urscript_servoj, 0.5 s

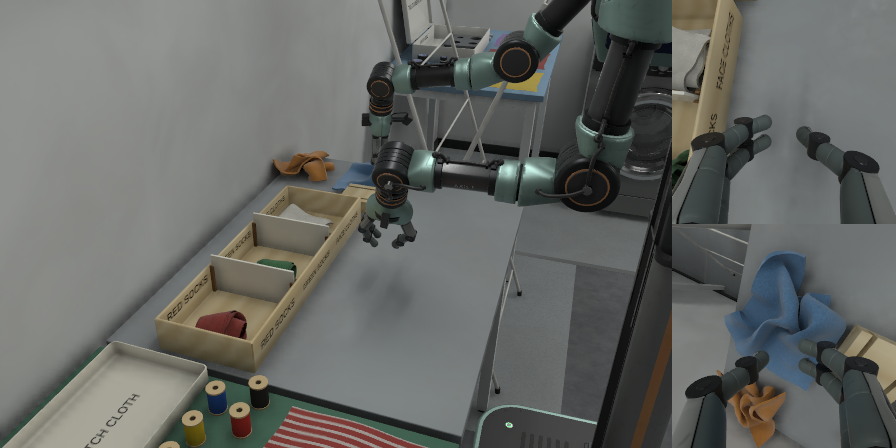R joints 29 1 51 -16 -73 -110, 589 -318 97, 13 -28 -95, -36 88 -31, 30, tips 0 -24 146, 12 23 147, -12 23 147. L joints 0 -3 90 21 -81 -2, 450 120 107, 15 -41 -90, -99 -3 -15, 25, tips 0 22 146, 12 -21 147, -12 -21 147. Torso joints 940. Base. Camera 176 1236 800, 28 -82 -50, -95 -32 -1
servoj([0.5069, 0.0255, 0.8951, -0.2755, -1.2752, -1.9128]) # right
rq_move(195) # right
set_thumb([0.000, -0.024, 0.146]) # right
set_index([0.012, 0.023, 0.147]) # right
set_middle([-0.012, 0.023, 0.147]) # right
servoj([-0.0086, -0.0582, 1.5761, 0.3739, -1.4162, -0.0357]) # left
rq_move(204) # left
set_thumb([0.000, 0.022, 0.146]) # left
set_index([0.012, -0.021, 0.147]) # left
set_middle([-0.012, -0.021, 0.147]) # left
set_torso([0.940])
set_base([0.000, 0.000, 0.0000])

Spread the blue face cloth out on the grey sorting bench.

servoj([0.5689, -0.0134, 0.7949, -0.3125, -1.2399, -1.9076]) # right
set_thumb([0.000, -0.024, 0.145]) # right
servoj([-0.0069, -0.0572, 1.5737, 0.3756, -1.4158, -0.0359]) # left
set_thumb([0.000, 0.021, 0.146]) # left
set_base([-0.004, -0.002, -0.0335])
